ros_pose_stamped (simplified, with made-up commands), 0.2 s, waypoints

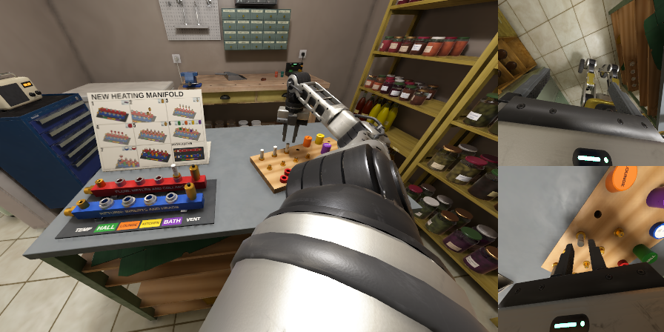R 219 -685 93, 0 0 -100, -98 -21 0, 28. L 305 264 318, 0 0 -100, 0 -100 0, 110. Base. Head -62 38. Camera 80 -76 427, 37 -69 -62, -88 -47 0
right_pose: {position: {x: 0.2194, y: -0.6851, z: 0.0929}, orientation: {x: 0.777, y: -0.630, z: 0.002, w: 0.000}}
right_gripper: {position: 0.0276}
left_pose: {position: {x: 0.3054, y: 0.2644, z: 0.3182}, orientation: {x: -1.000, y: 0.000, z: 0.000, w: 0.000}}
left_gripper: {position: 0.1100}
base: {forward: 0.0000, left: 0.0000, turn_left: 0.000}
head: {pan: -1.081, tilt: 0.669}

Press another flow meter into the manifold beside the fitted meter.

right_pose: {position: {x: 0.2202, y: -0.6844, z: 0.0747}, orientation: {x: 0.777, y: -0.630, z: 0.001, w: 0.000}}
left_pose: {position: {x: 0.3054, y: 0.2643, z: 0.3182}, orientation: {x: -1.000, y: 0.000, z: 0.000, w: 0.000}}
